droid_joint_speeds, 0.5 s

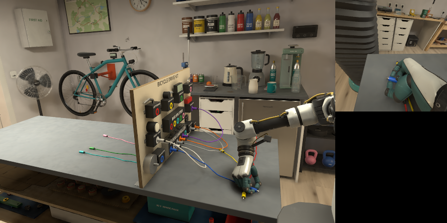R joints -20 76 95 121 -79 -65, 231 -414 -3, -44 19 -88, 39 92 0, 5, tips 18 31 107, 18 59 108, 6 43 71, -10 40 65, -21 39 59. Torso joints 359. Base. Camera 177 403 560, 42 -86 -29, -90 -42 -5

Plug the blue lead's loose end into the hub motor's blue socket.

[0.01, -0.01, 0.00, -0.01, -0.01, 0.00, 1.00, 0.001, 0.006, -0.004, 0.003, -0.010, -0.003, 0.000, 0.000, -0.003, 0.000, 0.000, -0.002, 0.000, 0.000, 0.000, 0.000, 0.000, 0.000, 0.000]
